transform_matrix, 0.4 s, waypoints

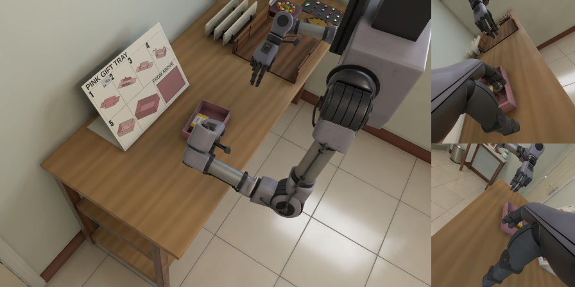R 330 -230 128, 3 14 -99, 17 98 14, 96, tips 15 -12 123, 26 106 124, 5 106 125, -11 40 66, -27 38 60. L 370 147 121, 1 -8 -100, -8 99 -8, 73, tips 15 -3 124, 25 -91 126, 5 -91 126, -11 -40 66, -27 -38 60. Base. Camera 131 916 1292, 17 -54 -82, -92 -40 7
right matrix: -0.985 0.168 0.026 0.330 0.170 0.975 0.142 -0.230 -0.001 0.144 -0.990 0.128; gripper: 0.096; thumb: 0.015 -0.012 0.123; index: 0.026 0.106 0.124; middle: 0.005 0.106 0.125; ring: -0.011 0.040 0.066; little: -0.027 0.038 0.060
left matrix: -0.997 -0.076 0.012 0.370 -0.077 0.994 -0.082 0.147 -0.005 -0.083 -0.997 0.121; gripper: 0.073; thumb: 0.015 -0.003 0.124; index: 0.025 -0.091 0.126; middle: 0.005 -0.091 0.126; ring: -0.011 -0.040 0.066; little: -0.027 -0.038 0.060
base: 0.000 0.000 0.000

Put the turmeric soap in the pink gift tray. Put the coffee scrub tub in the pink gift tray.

right matrix: -0.985 0.168 0.026 0.330 0.170 0.975 0.140 -0.229 -0.002 0.142 -0.990 0.128; thumb: 0.016 -0.011 0.123; index: 0.026 0.106 0.125; middle: 0.005 0.107 0.125; little: -0.027 0.037 0.059
left matrix: -0.986 -0.163 0.018 0.336 -0.164 0.978 -0.127 0.219 0.003 -0.129 -0.992 0.127; gripper: 0.085; thumb: 0.015 0.004 0.124; index: 0.025 -0.097 0.126; middle: 0.005 -0.097 0.126
